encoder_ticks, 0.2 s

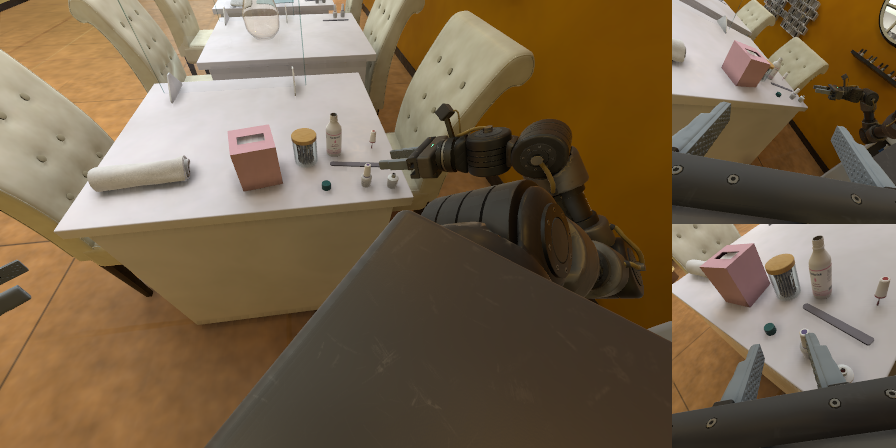R joints -45 38 82 138 -68 0 -93, 307 -547 135, 89 6 -45, 3 -100 -7, 46. L joints 49 34 -29 104 -60 23 -97, 525 72 212, 0 -99 -11, -92 -5 39, 110. Torso joints 596. Camera 96 -60 526, 38 -50 -78, -79 -61 0
1539,2479,2986,3615,1279,2043,988,46,2611,2430,1716,3226,1362,2310,945,110,596

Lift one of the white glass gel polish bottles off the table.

1519,2430,2972,3570,1260,1986,900,46,2611,2430,1716,3226,1362,2309,945,110,596
